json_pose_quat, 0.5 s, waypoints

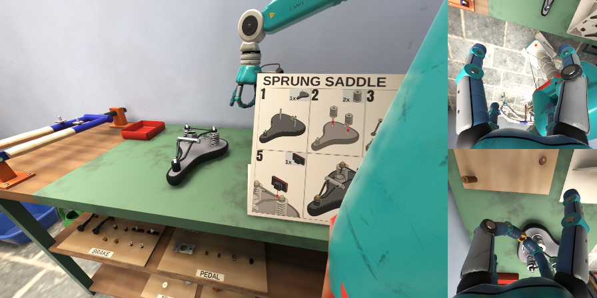R 416 -507 156, 0 0 -100, 16 99 0, 8, tips 0 -11 110, 79 0 121, 0 11 110, -79 0 121. L 420 -9 525, 0 0 -100, 0 -100 0, 126, tips 0 73 123, 73 0 123, 0 -73 123, -73 0 123. Base. Head -49 29. Camera 136 -68 276, 58 -66 -48, -75 -66 0
{"right": {"position": [0.416, -0.507, 0.156], "rotation": [0.000, -0.080, -0.997, 0.001], "gripper": 0.008, "thumb": [0.000, -0.011, 0.110], "index": [0.079, 0.000, 0.121], "middle": [0.000, 0.011, 0.110], "ring": [-0.079, 0.000, 0.121]}, "left": {"position": [0.420, -0.009, 0.525], "rotation": [0.000, 1.000, 0.000, -0.001], "gripper": 0.126, "thumb": [0.000, 0.073, 0.123], "index": [0.073, 0.000, 0.123], "middle": [0.000, -0.073, 0.123], "ring": [-0.073, 0.000, 0.123]}, "base": [0.000, 0.000, 0.000], "head": [-0.850, 0.498]}

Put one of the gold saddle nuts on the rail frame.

{"right": {"position": [0.462, -0.313, 0.154], "rotation": [0.002, 0.159, -0.987, -0.005], "gripper": 0.000, "thumb": [0.000, -0.004, 0.105], "middle": [0.000, -0.001, 0.102]}}
